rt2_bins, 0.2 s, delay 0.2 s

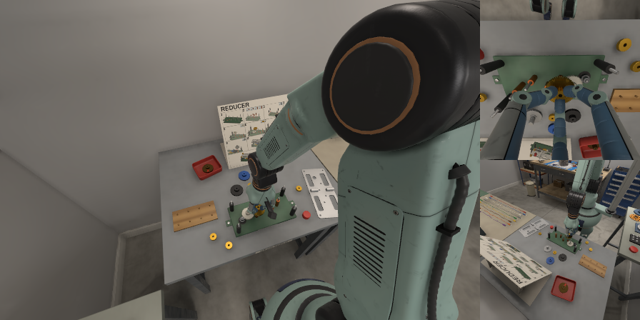R 342 78 93, 0 0 -100, 38 93 0, 11, tips 0 -13 146, 12 7 146, -11 6 146. Base. Camera 46 197 715, 65 -11 -76, -17 -99 0

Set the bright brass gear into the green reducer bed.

0 128 128 127 128 128 128 255 128 128 128 128 128 128 128 128 128 128 128 128
